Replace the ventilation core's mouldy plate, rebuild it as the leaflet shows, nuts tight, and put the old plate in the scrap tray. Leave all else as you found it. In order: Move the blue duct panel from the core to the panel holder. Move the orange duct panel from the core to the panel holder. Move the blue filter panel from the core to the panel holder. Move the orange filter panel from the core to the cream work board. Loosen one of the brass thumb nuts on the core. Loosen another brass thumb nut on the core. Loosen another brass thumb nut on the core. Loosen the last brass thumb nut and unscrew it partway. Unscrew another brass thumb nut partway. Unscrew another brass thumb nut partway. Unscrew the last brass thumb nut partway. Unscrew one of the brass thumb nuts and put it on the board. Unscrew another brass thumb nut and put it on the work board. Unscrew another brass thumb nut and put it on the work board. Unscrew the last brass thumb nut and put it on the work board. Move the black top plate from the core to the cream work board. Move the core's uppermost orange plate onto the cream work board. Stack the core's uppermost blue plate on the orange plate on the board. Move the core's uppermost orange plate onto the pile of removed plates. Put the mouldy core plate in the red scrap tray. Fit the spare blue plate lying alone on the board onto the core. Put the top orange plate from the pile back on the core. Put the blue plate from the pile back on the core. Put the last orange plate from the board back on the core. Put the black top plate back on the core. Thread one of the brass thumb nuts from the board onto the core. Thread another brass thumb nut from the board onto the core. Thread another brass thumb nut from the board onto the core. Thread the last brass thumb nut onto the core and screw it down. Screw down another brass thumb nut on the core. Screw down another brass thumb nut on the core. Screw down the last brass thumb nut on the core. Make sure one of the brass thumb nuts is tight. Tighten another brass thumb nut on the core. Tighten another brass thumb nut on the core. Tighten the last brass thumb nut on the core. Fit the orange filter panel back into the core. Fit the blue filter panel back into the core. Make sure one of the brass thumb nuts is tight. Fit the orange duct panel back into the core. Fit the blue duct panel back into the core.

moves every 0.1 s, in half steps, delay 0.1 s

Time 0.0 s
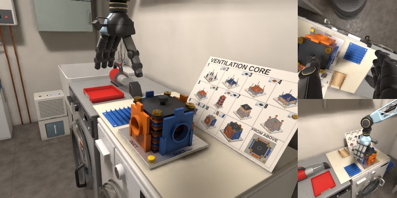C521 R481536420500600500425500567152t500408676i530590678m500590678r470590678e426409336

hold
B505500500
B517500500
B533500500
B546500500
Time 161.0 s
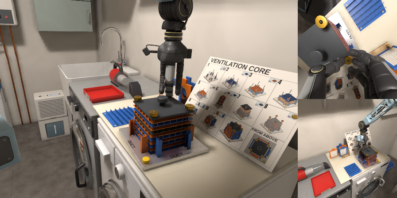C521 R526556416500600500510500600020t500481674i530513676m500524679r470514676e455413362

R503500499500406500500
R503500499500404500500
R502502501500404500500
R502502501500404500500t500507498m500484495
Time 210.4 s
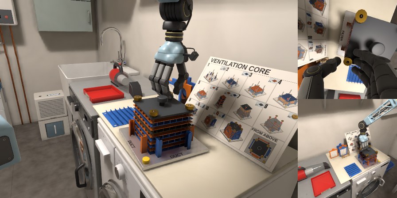C521 R527556417500600500418500442036t500469675i530526677m500529678r470526678e467416348

R500504500m500499500
R500506500t500501500
R500508500
R500500500
hold
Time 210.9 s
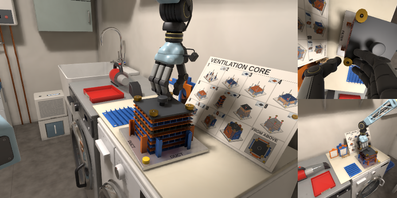C521 R527557417500600500418500442034t500470676i530527678m500528678r470527678e467416348

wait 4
Rt500502500i500499500m500499500r500499500
Rt500505500i500496500m500495500r500496500
Rt500505500i500493500m500492500r500492500
Rt500505500i500496500m500495500r500496500
Rt500505500i500496500m500499500r500496500
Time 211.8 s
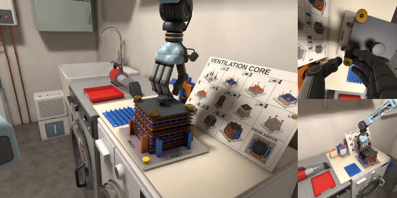C521 R527557417500600500418500442027t500473676i530524678m500524678r470523678e467416348

Rt500505500i500496500m500501500r500496500
Rt500503499i500499500m500497499r500499500
Rt500506497i500498499m500494498r500498499
Rt500510496i500497499m500492498r500497499
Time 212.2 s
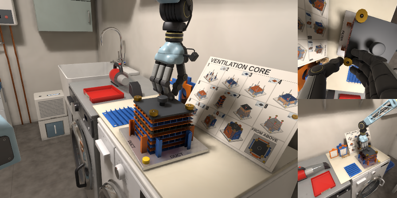C521 R527557417500600500418500442023t500477676i530519678m500524678r470519678e467416348

Ri500497499m500492498r500497499
Ri500497499m500490498r500496499
hold
Ri500498499m500489497
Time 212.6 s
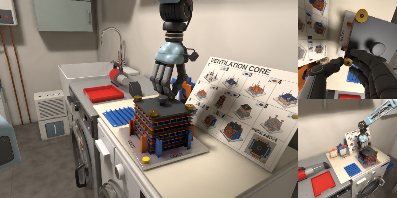C521 R527557417500600500418500442021t500479675i530517677m500524678r470516677e467416348

Rt500509497
hold
R498498499
R498494499
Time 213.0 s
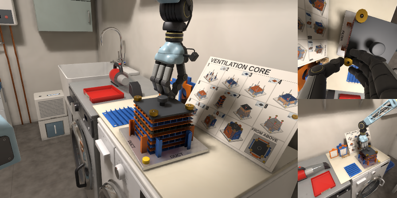C521 R527557417500600500418500442021t500479675i530515676m500524678r470515676e467416348

R500494500
hold
hold
R498484499
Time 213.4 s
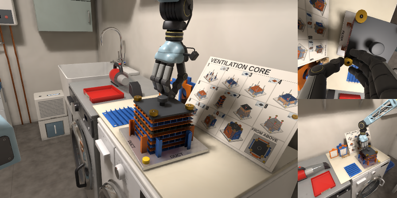C521 R527556417500600500418500442021t500480675i530515676m500524679r470514676e467416348

R497470501
R497464505500510500500
R495470513500524500500
R490480529500542500500
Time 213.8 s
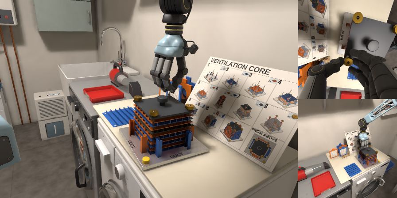C521 R526550417500600500415500447021t500480675i530515676m500524679r470514676e464414347

R484490544500558500500t500508498m500487497r500499500
R479506552499570502500
R477522556499576502500
R478534554500578500500i500498500m500486495r500499500
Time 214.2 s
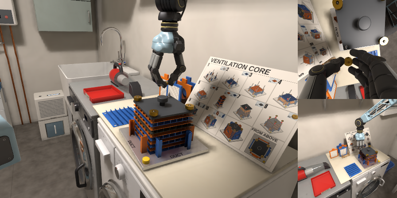C521 R523550427500600499401499489021t500480675i530515676m500524679r470514676e461414354

R479544548501578498500
R482550543501580498500
R484554539500582500500
R485558538500584500500
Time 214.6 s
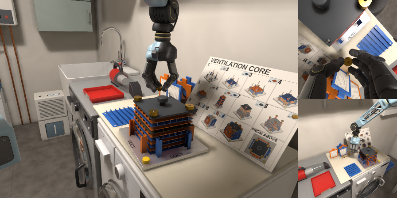C521 R519559437500600499411500546020t500480676i530513676m500524679r470513676e461417366

R484562535500586500500
R484564535501586498500
R486564531501586498500
R487564530501584498500
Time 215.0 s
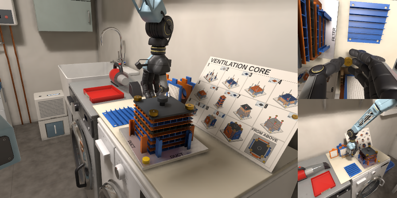C521 R515573445500600499457500590020t500480676i530513676m500524679r470513676e461423380

R492560521501570498500
R495550513500552500500
R498540503500530500500t500507498e498520531
R500532500
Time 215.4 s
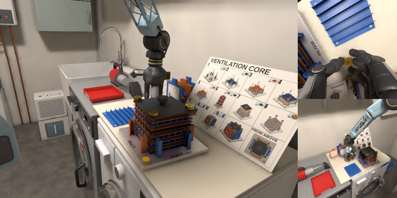C521 R514585449499600499503501600020t500480676i530513676m500524679r470513676e460430391

R498518499
R498506499
hold
hold
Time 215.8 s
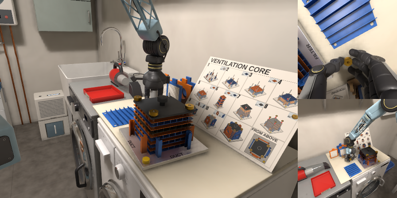C521 R513589448500600499504501600021t500479676i530513676m500523679r470513676e460432394

Ri500501501m500488496r500501500
hold
R500500500
R500504500t500507497
R500508500
R500510500
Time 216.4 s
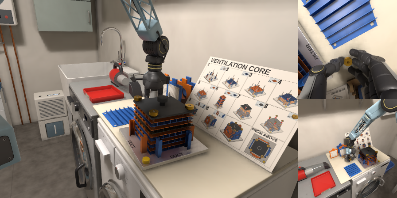C521 R513589449500600499504501600021t500479676i530514677m500523679r470514676e460432394

R500510500m500487496r500499500
R500508500t500509497i500499500
R500508500
R500510500m500486496r500499500
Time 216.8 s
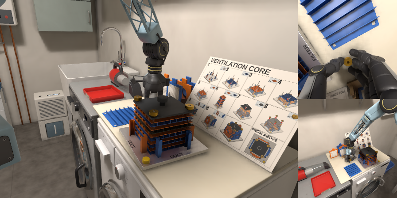C521 R513591449500600499504501600021t500479676i530514677m500523679r470513676e461434395

R500500500m500488496
hold
Rm500487496
hold
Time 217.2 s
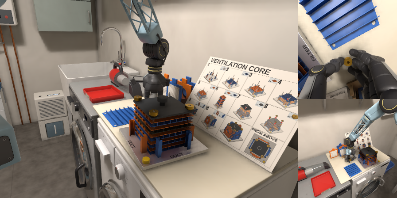C521 R514592449500600500504500600021t500479676i530513677m500523679r470512676e461434395

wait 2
Rt500508497
Rt500504499m500494498
Rt500499500m500500501
Ri500501500m500501500r500501500
R500500500
Rt500500499i500502500m500502500r500502500
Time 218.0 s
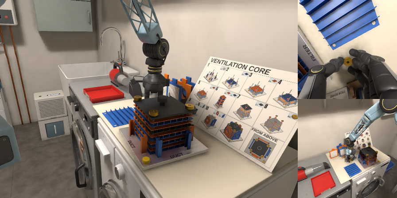C521 R514591449500600499504501600023t500477676i530513677m500524679r470513676e461434395

Rt500499500i500503500m500502500r500503500
Rt500495500i500507501m500506500r500507501
Rt500491500i500511501m500509499r500511501
Rt500493500i500510501r500510501
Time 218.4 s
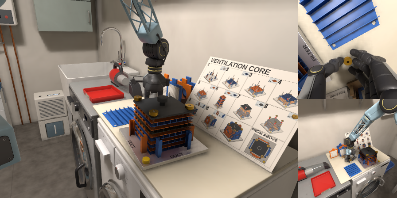C521 R514592449500600499504501600026t500476676i530517677m500526679r470516676e461434395

Rt500497500m500503500r500507501
Rm500498500r500504501
Ri500502500m500496500
R500488500500502500500i500501500m500496500
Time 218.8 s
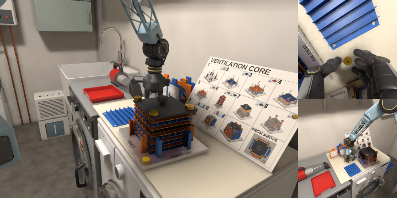C521 R514592449500600499504501600039t500470676i530526678m500532678r470526678e461434395

R500468500m500497500r500501500
R498456496500520500500
R498458492500548500500
R496460486500572500500
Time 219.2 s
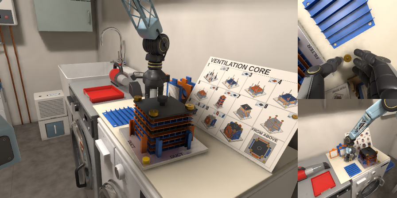C521 R513586448500600500510500599035t500470676i530527678m500528678r470527678e459431394

R494456483500590500500
R492452477500598500500
R490452473501600503500
R490454473501598503500
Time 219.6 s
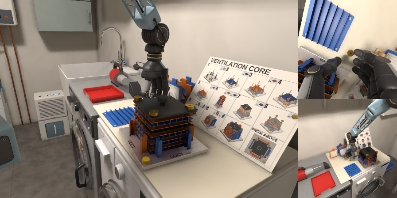C521 R512577445500600500567500574034t500470676i530527678m500528678r470527678e449425393

R490456473499596502500
R489456475497596501500
R490456473497596501500
R491458472500596500500e449482500
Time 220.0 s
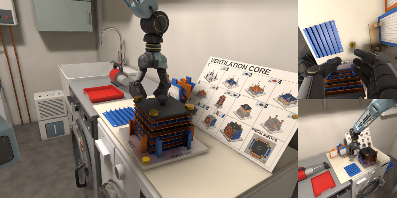C521 R510567439499600501599500511034t500470676i530527678m500528678r470527678e438420392

R489460471500594500500e449484500
R488460470499594502500
R489462468499594502500
R488464465499596502500
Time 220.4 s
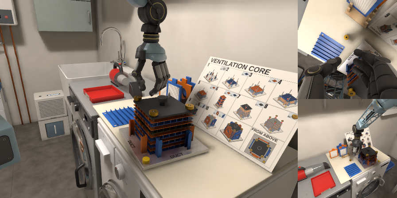C521 R508558433500600501582501443034t500470676i530527678m500528678r470527678e428416391

R487468462499596502500
R486472460497594501500
R486476457497594501500
R484480456499596502500e456496504
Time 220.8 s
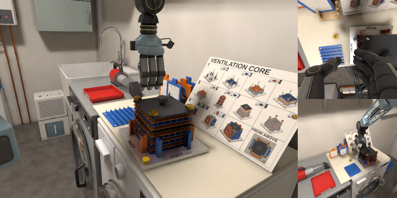C521 R505551425500600501524501403034t500470676i530527678m500528678r470527678e419412389

R481486452499598502500
R482494451499598502500
R482500451499600502500
R482506451499598502500
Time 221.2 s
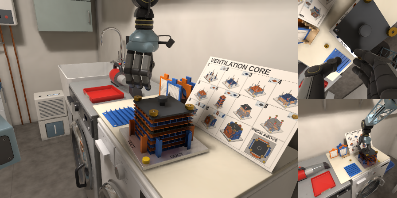C521 R501547415500600501454501411034t500470676i530527678m500528678r470527678e410412390

R483514458498590503500
R486518464498578503500
R493522480497552501500
R498522492498528499500
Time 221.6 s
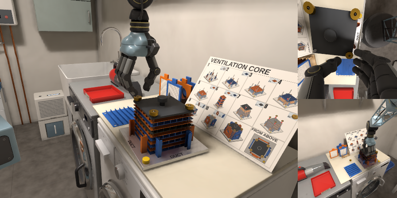C521 R498550405500600501408500460034t500470676i530527678m500528678r470527678e403414395

R501516498
hold
R500500500
hold
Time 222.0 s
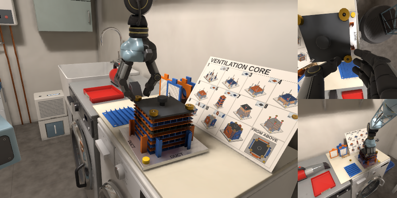C521 R498553404500600501404501472034t500470676i530527678m500528678r470527678e403417399

hold
hold
R501506498499500502500t500504500i500497500m500497500r500497500
R502512497t500505500i500493500m500493500r500495500
